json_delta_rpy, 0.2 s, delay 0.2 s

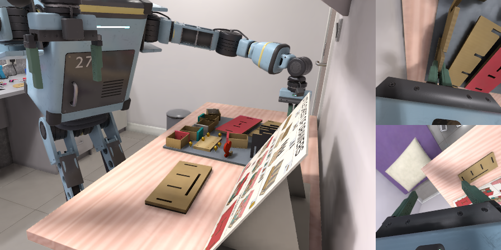R 465 -283 313, 0 0 -100, 0 100 0, 110. L 584 523 76, -1 1 -100, -95 -33 0, 5. Base. Camera 1037 -539 426, -65 68 -33, 72 70 3

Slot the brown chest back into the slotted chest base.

{"left": {"position": {"x": -0.9, "y": -0.5, "z": 14.5}, "grip": 0.00}}
